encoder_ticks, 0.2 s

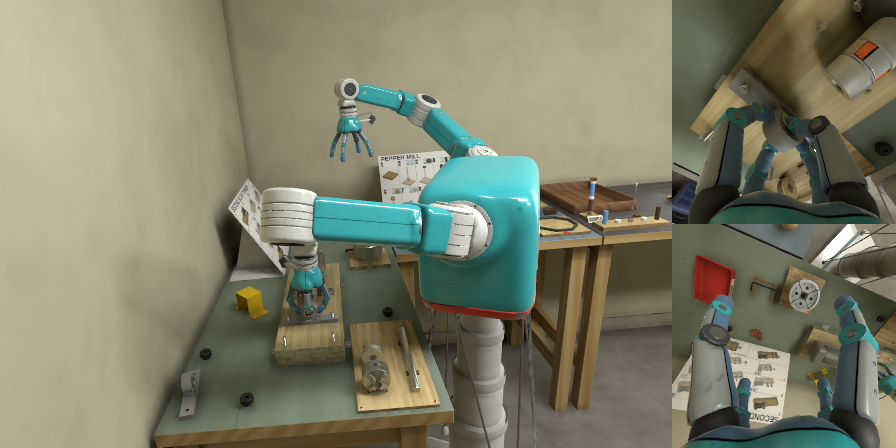R joints 114 66 -80 82 -63 107 134, 466 -280 372, 0 0 -100, 0 100 0, 126, tips 0 -73 123, 72 0 123, 0 72 123, -72 0 123. L joints 98 67 -104 122 -88 62 7, 394 242 76, 5 -2 -100, 42 -91 4, 0, tips 0 8 122, 24 0 122, 0 -4 120, -24 0 122. Torso joints 460. Base. Camera -94 1052 634, 41 -85 -33, -91 -41 -8
3346,2796,1134,2983,1331,3266,3572,126,0,-73,123,72,0,123,0,72,123,-72,0,123,3163,2813,861,3441,1045,2751,2124,0,0,8,122,24,0,122,0,-4,120,-24,0,122,460,0,0,2048

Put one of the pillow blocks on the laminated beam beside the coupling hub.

3346,2796,1134,2983,1331,3266,3572,126,0,-73,123,72,0,123,0,72,123,-72,0,123,3163,2814,860,3443,1041,2750,2127,8,0,13,121,28,0,121,0,-8,120,-28,0,121,460,0,0,2048
